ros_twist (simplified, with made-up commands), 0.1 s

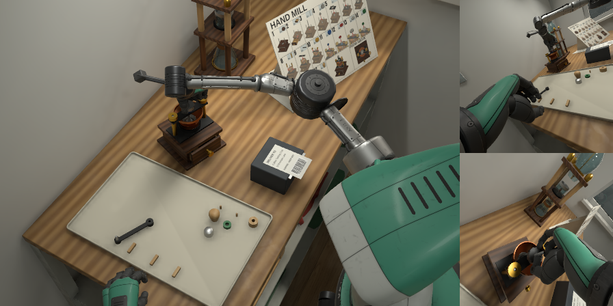R 616 -432 1013, 2 -2 -100, -3 -100 2, 6, tips 15 35 103, 19 67 107, 7 45 64, -10 42 57, -22 42 51. L 562 86 969, 1 -55 -83, -41 76 -51, 16, tips 15 -32 124, 21 -62 125, 4 -62 125, -13 -63 122, -28 -65 109. Base. Camera 256 473 2004, 16 -61 -78, -97 -25 -1

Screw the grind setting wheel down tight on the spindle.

right_twist: {linear: {x: -0.001, y: -0.001, z: -0.010}, angular: {x: -0.01, y: 0.00, z: -0.57}}
right_gripper: {position: 0.000}
right_thumb: {thumb_x: 0.000, thumb_y: 0.000, thumb_z: 0.000}
right_index: {index_x: 0.000, index_y: 0.000, index_z: 0.000}
right_middle: {middle_x: 0.000, middle_y: 0.000, middle_z: 0.000}
right_ring: {ring_x: 0.000, ring_y: 0.000, ring_z: 0.000}
right_little: {little_x: 0.000, little_y: 0.000, little_z: 0.000}
left_twist: {linear: {x: 0.000, y: 0.000, z: 0.000}, angular: {x: 0.00, y: 0.00, z: 0.00}}
left_gripper: {position: 0.016}
left_thumb: {thumb_x: 0.000, thumb_y: 0.000, thumb_z: 0.000}
left_index: {index_x: 0.000, index_y: 0.000, index_z: 0.000}
left_middle: {middle_x: 0.000, middle_y: 0.000, middle_z: 0.000}
left_ring: {ring_x: 0.000, ring_y: 0.000, ring_z: 0.000}
left_little: {little_x: 0.000, little_y: 0.000, little_z: 0.000}
cmd_vel: {linear: {x: 0.000, y: 0.000}, angular: {z: 0.00}}
